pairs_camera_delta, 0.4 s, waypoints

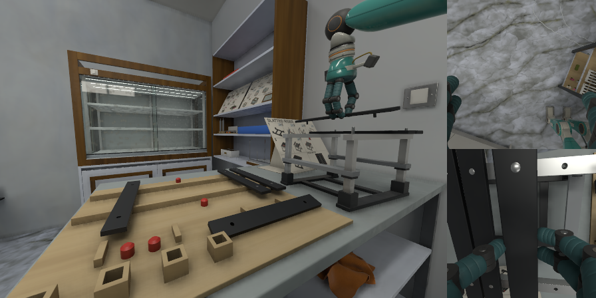R 355 -109 468, 15 98 16, -92 20 -35, 31, tips 0 -25 145, 12 23 146, -12 23 147. L -614 -154 -159, -19 94 28, 70 -7 71, 126, tips 0 75 145, 12 -74 147, -12 -74 147. Base. Head -46 6. Camera 186, 0 -100 -10

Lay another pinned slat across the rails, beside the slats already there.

R: position x=+30 y=+22 z=+9 rotation rx=+0.5 ry=+0.0 rz=-0.5 grip=-15 thumb thumb_x=+0 thumb_y=+13 thumb_z=-4 index index_x=+0 index_y=-10 index_z=-3 middle middle_x=+0 middle_y=-11 middle_z=-3 | L: position x=+0 y=+0 z=+0 | base forward=+0 left=+0 turn_left=+0.0 | head pan=+0.0 tilt=+0.1
